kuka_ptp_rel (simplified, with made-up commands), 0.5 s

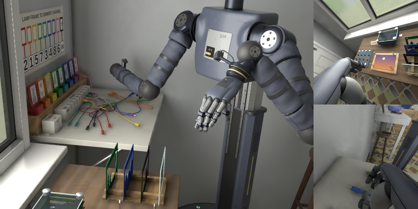R joints 29 6 91 92 -76 -100 135, 61 -585 25, -37 -34 -86, -68 73 0, 8, tips 17 30 107, 18 63 108, 7 43 74, -10 40 66, -21 39 59. L joints 17 45 2 139 45 -107 33, 423 292 260, 0 0 -100, -100 0 0, 96, tips 15 12 123, 21 -106 124, 4 -106 125, -13 -107 122, -28 -104 102. Torso joints 754. Base. Camera 1150 934 646, -59 -74 -34, -79 61 5

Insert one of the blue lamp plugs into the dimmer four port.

R: PTP_REL {A1 -1.92, A2 2.40, A3 2.55, A4 -6.42, A5 2.46, A6 3.12, A7 3.92}
L: PTP_REL {A1 -0.04, A2 0.01, A3 0.04, A4 -0.04, A5 0.01, A6 0.05, A7 -0.04}
